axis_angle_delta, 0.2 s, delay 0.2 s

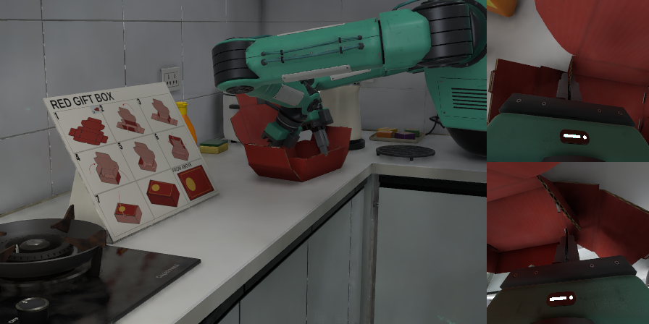R 566 -117 44, -39 -1 -92, 5 -100 -1, 3. L 613 99 41, 50 6 -86, 10 -100 -1, 2. Base. Camera -483 1497 400, 63 -75 -20, -77 -64 0

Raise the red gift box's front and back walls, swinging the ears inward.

right position: -0.1 -0.1 -1.4; rotation: 0.05 -1.00 0.00 15.5; gripper: 0.0
left position: -0.9 -0.5 -0.6; rotation: 0.14 -0.91 0.39 16.8; gripper: 0.0
base: 0.0 0.0 0.0
